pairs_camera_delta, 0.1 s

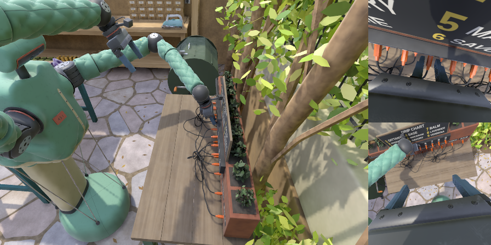R -195 -246 825, 51 66 56, -8 68 -73, 110. L 174 -10 1182, 42 68 59, -8 68 -73, 26. Base. Camera 1761, -1 -73 -68

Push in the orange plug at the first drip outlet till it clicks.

R: position x=+0 y=+0 z=+0 rotation rx=-0.1 ry=+0.0 rz=+0.0 | L: position x=-18 y=-20 z=-9 grip=+15 | base forward=+0 left=+0 turn_left=+0.0
